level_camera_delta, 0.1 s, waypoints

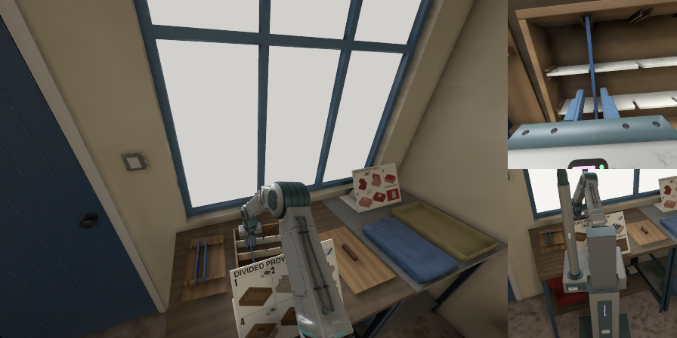R -19 760 601, 0 100 0, 98 0 17, 27. Base. Camera 1632, 0 47 88, 100 0 0

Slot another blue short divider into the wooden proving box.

R458476489499500499500 B500500500
